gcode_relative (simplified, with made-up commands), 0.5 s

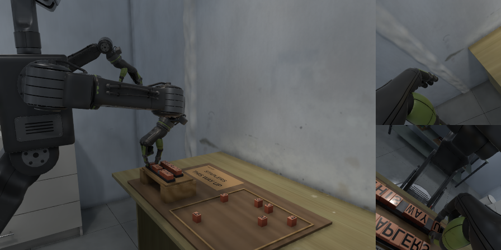R 394 33 96, -4 -1 -100, -100 -1 4, 8, tips 15 30 125, 15 62 126, 6 45 63, -10 43 56, -22 41 51. L 462 419 354, -1 0 -100, -100 -9 1, 96, tips 15 12 123, 21 -106 124, 4 -106 125, -13 -107 122, -28 -104 102. Base. Camera -33 -952 462, 50 84 -20, 86 -52 -1

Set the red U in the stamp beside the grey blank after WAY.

T1 G91 G1 X0.8 Y-0.4 Z2.8 A0.0 B0.0 C0.0 S18.2
T1 M100 (thumb) -1.0 -17.5 2.6
T1 M100 (index) -1.4 18.0 3.1
T1 M100 (middle) 0.1 0.5 1.7
T1 M100 (ring) 0.2 -1.3 2.3
T1 M100 (little) -0.4 -1.0 1.9
